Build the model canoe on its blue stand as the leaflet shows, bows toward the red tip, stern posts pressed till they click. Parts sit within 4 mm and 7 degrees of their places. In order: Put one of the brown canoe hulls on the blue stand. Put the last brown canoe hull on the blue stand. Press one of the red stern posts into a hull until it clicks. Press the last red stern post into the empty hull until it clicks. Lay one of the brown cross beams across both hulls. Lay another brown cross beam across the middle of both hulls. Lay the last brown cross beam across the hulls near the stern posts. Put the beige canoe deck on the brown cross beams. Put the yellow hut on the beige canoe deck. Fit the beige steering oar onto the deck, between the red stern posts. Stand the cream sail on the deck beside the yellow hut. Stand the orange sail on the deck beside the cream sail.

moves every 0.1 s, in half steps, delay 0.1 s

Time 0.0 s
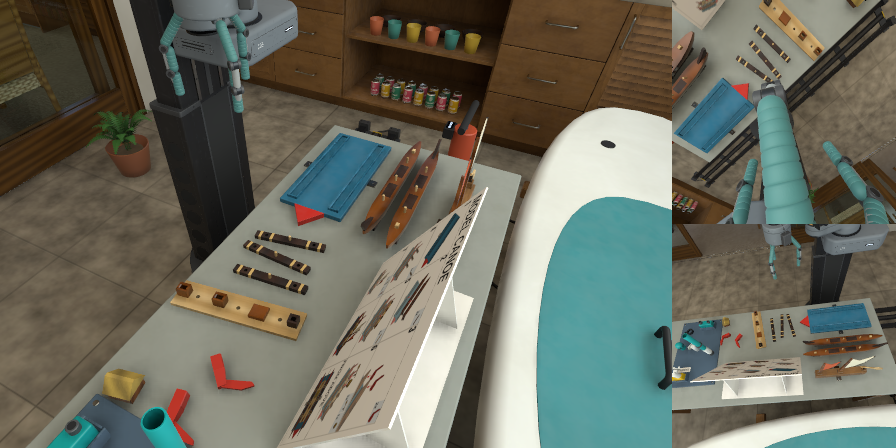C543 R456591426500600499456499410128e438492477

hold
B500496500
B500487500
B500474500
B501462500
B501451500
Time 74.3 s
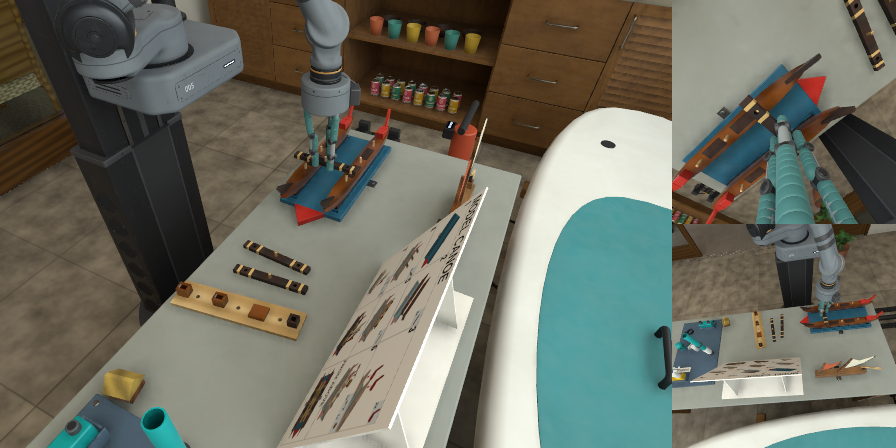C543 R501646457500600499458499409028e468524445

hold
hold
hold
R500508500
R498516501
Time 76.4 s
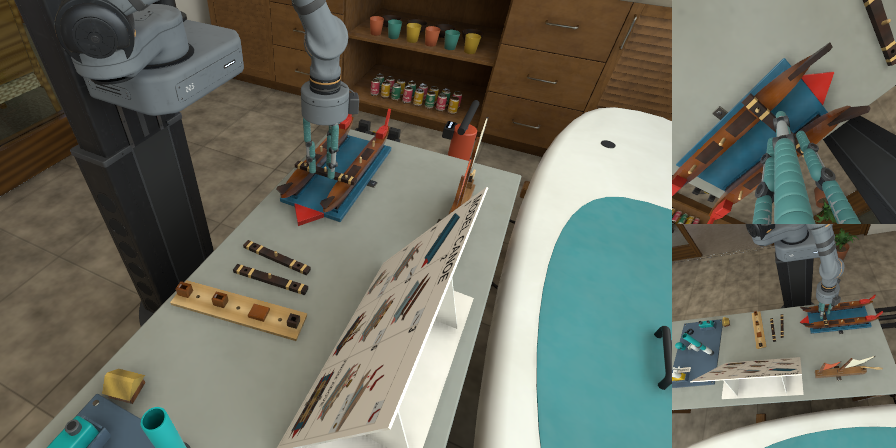C543 R501650458501600500458501409041e469529447

R475458443501502502500
R467488422
R463514415500502500500
R463526413498504501500
R463526413e486514450
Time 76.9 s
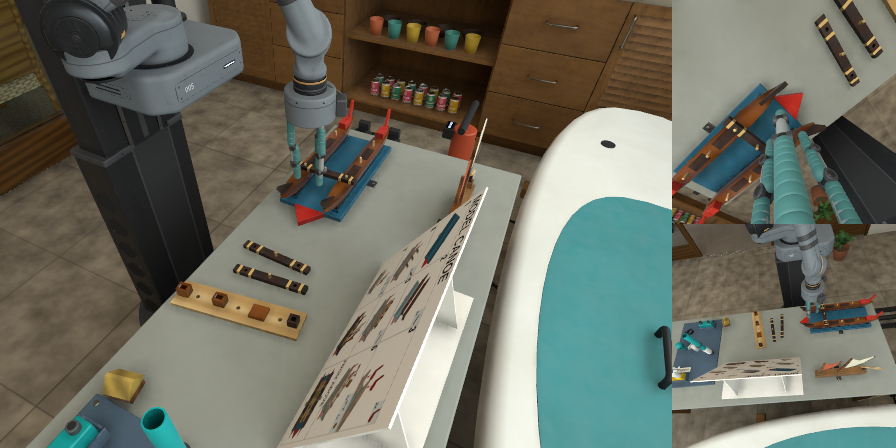C543 R492645438500600500456501410047e462521434

R463526413500502500500e482514445
R461528413500502500500e486516444
R463526413e486516442
R463526413500502500500e482520438
R464526417
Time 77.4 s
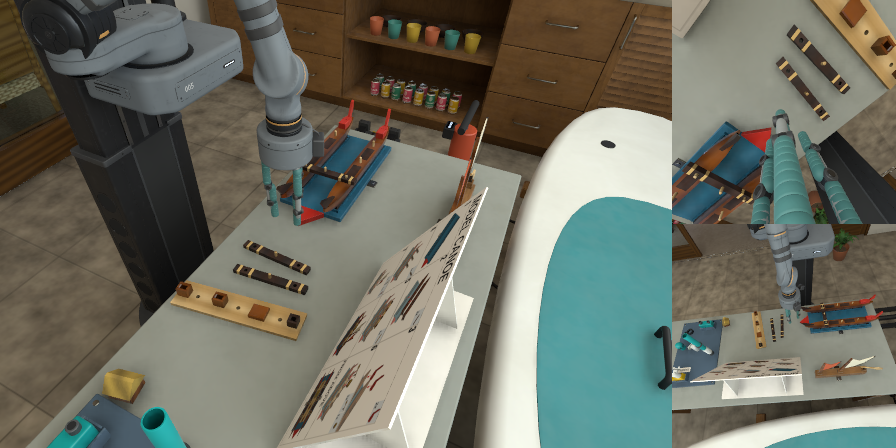C543 R483652416500600501455501411047e458524421

R468524424498502501500
R475530449498502501500
R488532474
R497522490
hold
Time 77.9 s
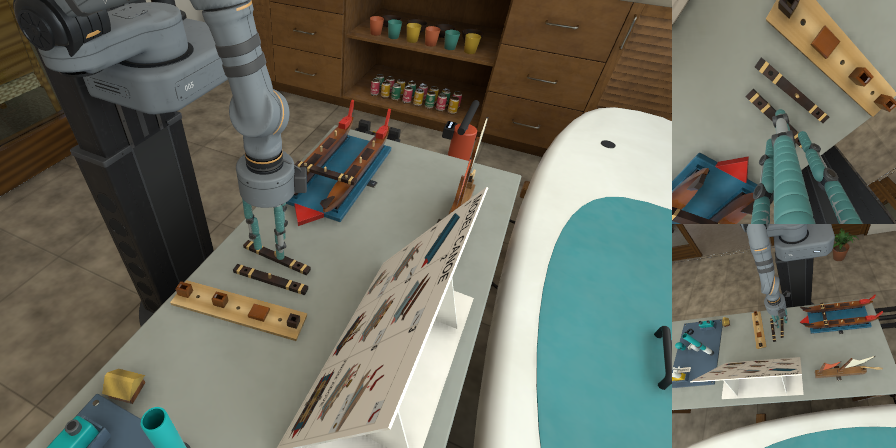C543 R476660402500600501454501411047e456531408

hold
hold
R500518500
R500538500500500500491
R500540500
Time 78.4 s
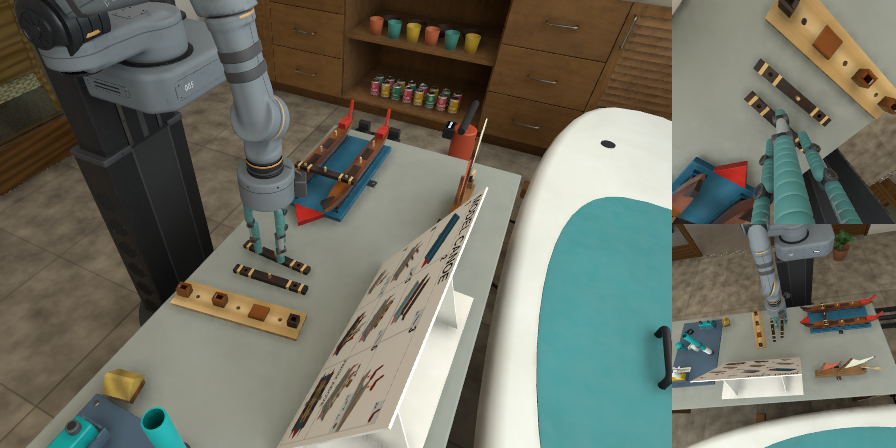C543 R476663401500600500454500411047e456533408

R502530499500500500460
R500516500500500500460
R500506500
hold
hold
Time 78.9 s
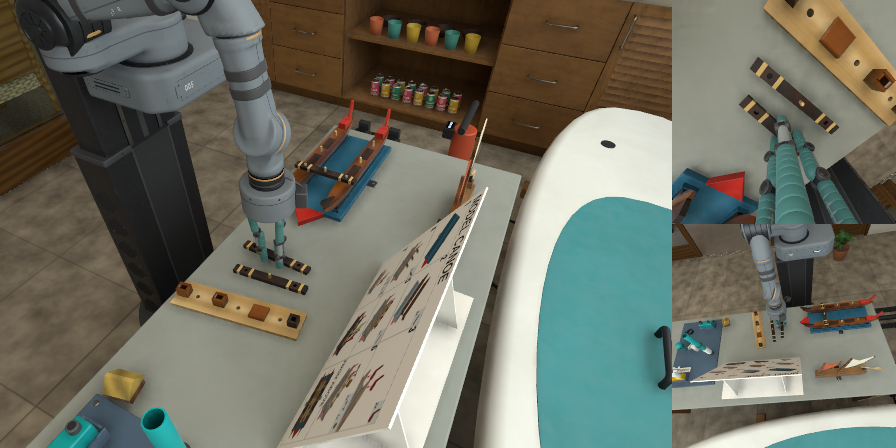C543 R476668401500600500454500411028e459539407

hold
R500498500
R500472500
R501440502
R503416512
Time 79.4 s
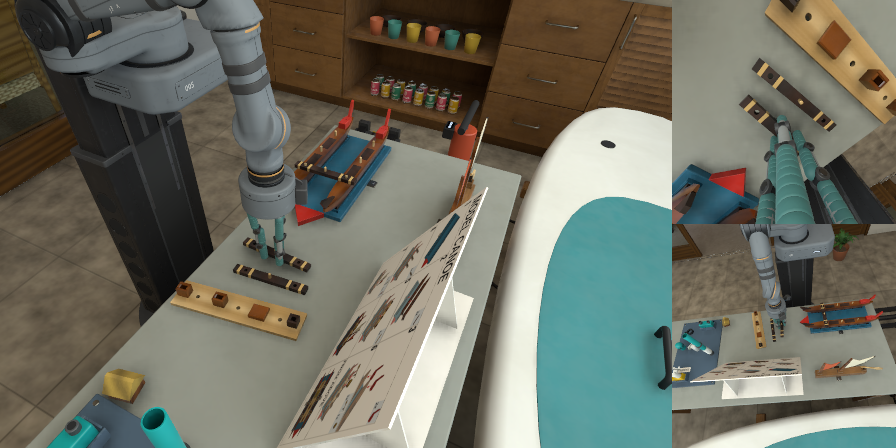C543 R477662401500600500454500411028e457533408

R510412526e471430531
R522426550e480446547
R531446572e499460554
R537466585500498500500
R538482591
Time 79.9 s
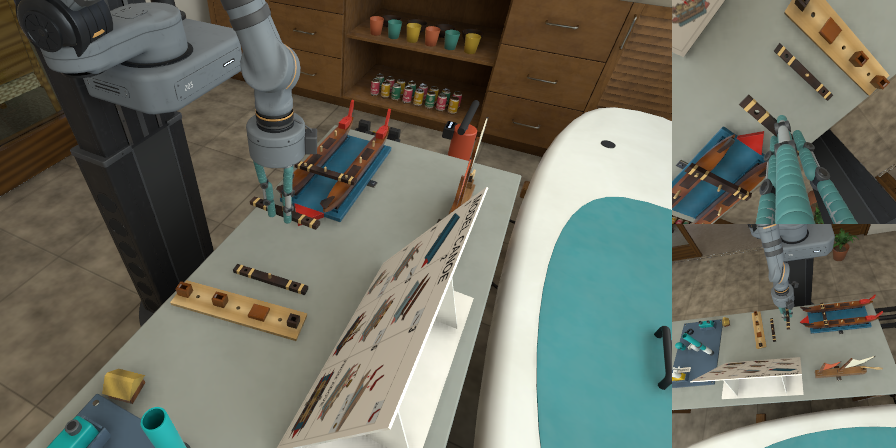C543 R483644416501600500454500411028e454519421

R541488592501498502500
R541492592
R541498592502498499500
R541502592
R541506592502498499500e524520554
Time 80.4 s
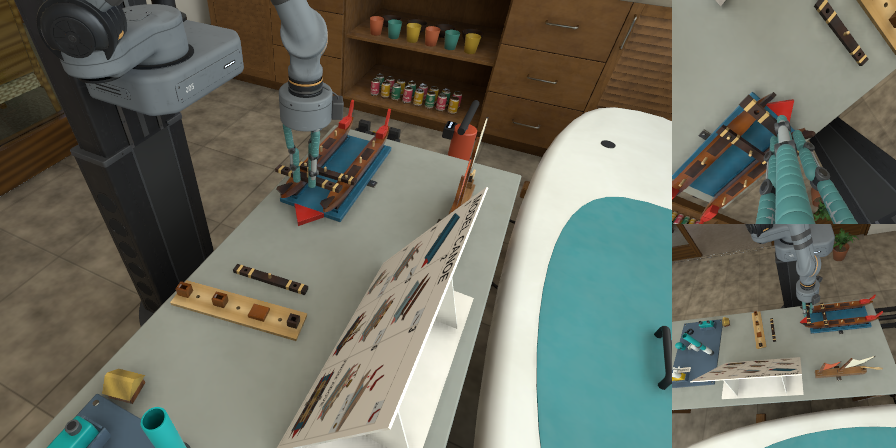C543 R493643439500600500455500410028e461519433

R541508592500498500500
R540510590
R542514590501498498500
R539516587
R538516581502498499500
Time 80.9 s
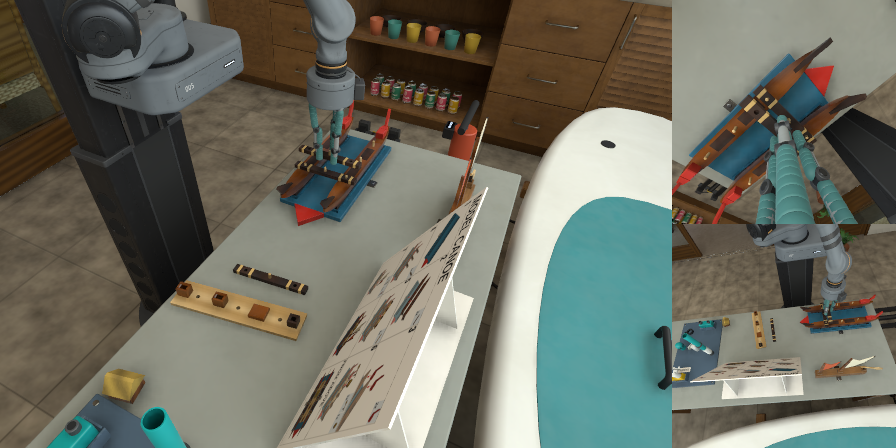C543 R505646467500600500457500410028e471527452

R529512565
R521510546
R511504524501498498500
hold
hold
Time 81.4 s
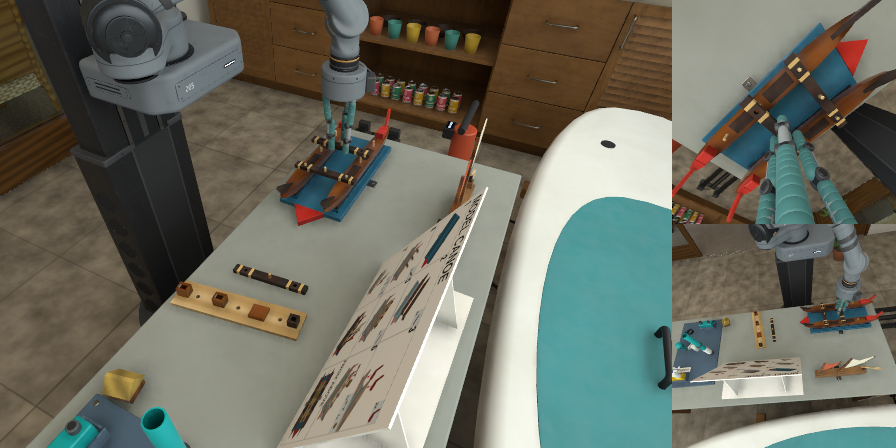C543 R510648478500600500458500409028e476531458

hold
R500510500
R498518501
R498522499
R499520498
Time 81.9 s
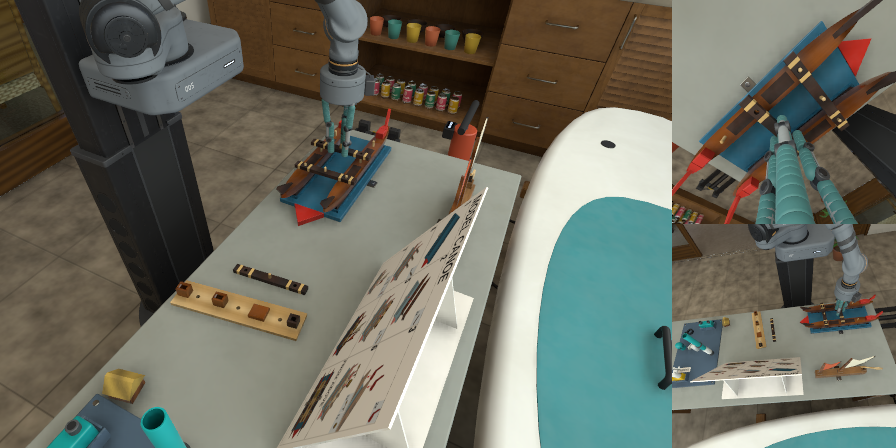C543 R510651478500600501458501409028e476533458

R500520500
R500518500
R500512500
hold
hold
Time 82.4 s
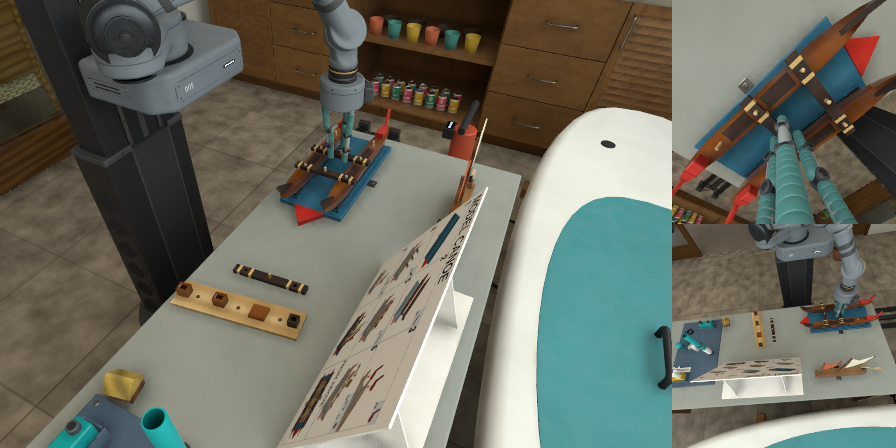C543 R510654478500600501458501409028e477535459

R500504500498500501513
R500502500
R500502500500500500500
hold
hold
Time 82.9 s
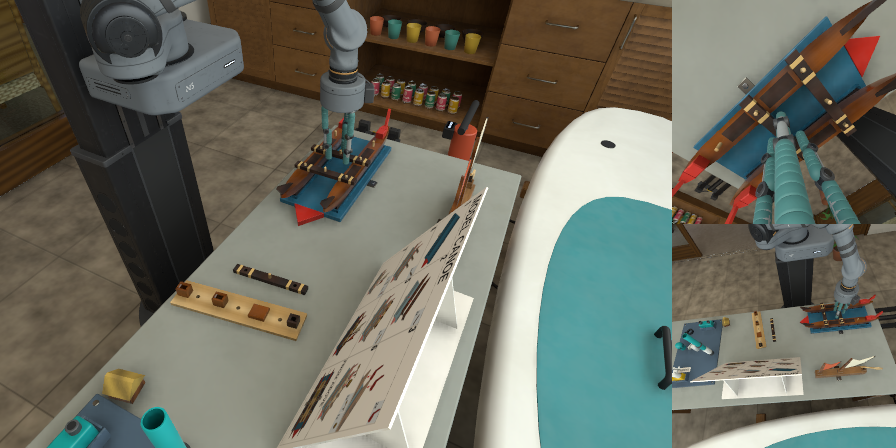C543 R510655478500600500458500409041e478535459

R500494500
R499468498
R498440492500500500506
R489432470e464450469
R477442442500498500500
